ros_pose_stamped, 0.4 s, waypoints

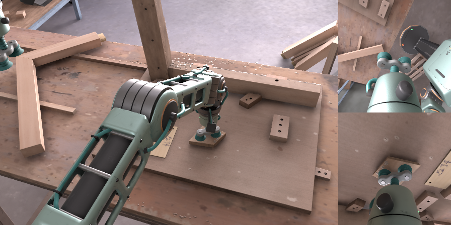R 705 -330 17, -1 0 -100, -55 83 0, 0. L 461 26 397, -1 -7 -100, -98 -20 2, 40. Camera 39 -494 781, 66 28 -70, 34 -94 -6
right_pose: {position: {x: 0.7052, y: -0.3296, z: 0.0172}, orientation: {x: 0.288, y: -0.958, z: 0.000, w: 0.004}}
right_gripper: {position: 0.0000}
left_pose: {position: {x: 0.4611, y: 0.0256, z: 0.3965}, orientation: {x: 0.774, y: -0.633, z: 0.016, w: 0.029}}
left_gripper: {position: 0.0400}

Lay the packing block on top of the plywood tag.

right_pose: {position: {x: 0.7008, y: -0.3175, z: 0.0589}, orientation: {x: 0.292, y: -0.956, z: 0.000, w: 0.004}}
left_pose: {position: {x: 0.4599, y: 0.0260, z: 0.3974}, orientation: {x: 0.774, y: -0.633, z: 0.017, w: 0.028}}
